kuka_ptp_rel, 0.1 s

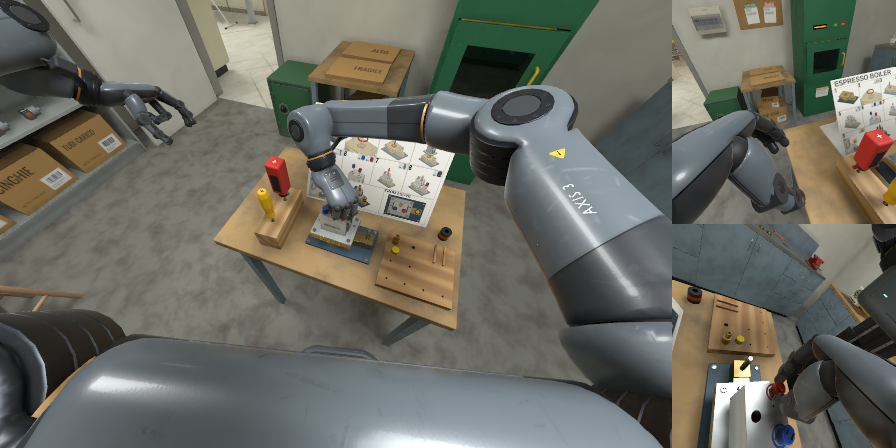R joints 95 18 -99 60 -61 105 17, 465 22 972, 0 0 -100, -78 -63 0, 3, tips 15 33 123, 25 60 125, 6 45 64, -13 42 57. L joints 104 98 -112 82 151 -54 -19, 577 434 1114, -10 -49 -87, -98 21 0, 61, tips 17 -8 124, 27 -85 125, 6 -86 124, -13 -40 67. Torso joints 692. Base. Head 5 56. Camera 121 7 1434, 56 5 -83, 9 -100 0

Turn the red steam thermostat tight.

R: PTP_REL {A1 -1.20, A2 2.11, A3 -0.14, A4 0.66, A5 4.16, A6 -3.46, A7 8.09}
R: GRIP(0.0)
L: PTP_REL {A1 -0.23, A2 -0.06, A3 -0.05, A4 0.00, A5 0.19, A6 0.19, A7 -0.26}
L: GRIP(60.8)
SET_torso({t1 2.1})
